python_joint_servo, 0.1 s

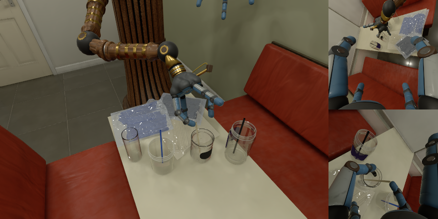R joints 33 64 -78 82 25 -56 138, 994 -134 955, 80 9 -60, 11 -99 0, 63, tips 0 -42 179, 144 0 160, 0 41 179, -142 0 161. L joints 58 75 -57 132 -105 84 -66, 654 167 1232, 58 -43 -69, -64 -77 -6, 195, tips 0 110 179, 110 0 179, 0 -110 179, -110 0 179. Torso joints 308. Camera 1419 -443 1461, -70 27 -67, 40 91 -5
right.servo_j([0.568, 1.121, -1.369, 1.426, 0.444, -0.977, 2.411])
right.gripper.move(0.063)
right.move_thumb(0.000, -0.042, 0.179)
right.move_index(0.144, 0.000, 0.160)
right.move_middle(0.000, 0.041, 0.179)
right.move_ring(-0.142, 0.000, 0.161)
left.servo_j([1.020, 1.305, -1.001, 2.299, -1.831, 1.469, -1.154])
left.gripper.move(0.195)
left.move_thumb(0.000, 0.110, 0.179)
left.move_index(0.110, 0.000, 0.179)
left.move_middle(0.000, -0.110, 0.179)
left.move_ring(-0.110, 0.000, 0.179)
torso.move(0.308)

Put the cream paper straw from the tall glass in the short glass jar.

right.servo_j([0.615, 1.142, -1.370, 1.541, 0.464, -1.057, 2.427])
right.gripper.move(0.070)
right.move_thumb(0.000, -0.044, 0.179)
right.move_index(0.147, 0.000, 0.157)
right.move_middle(0.000, 0.045, 0.179)
right.move_ring(-0.147, 0.000, 0.157)
left.servo_j([1.020, 1.306, -1.001, 2.300, -1.831, 1.469, -1.153])
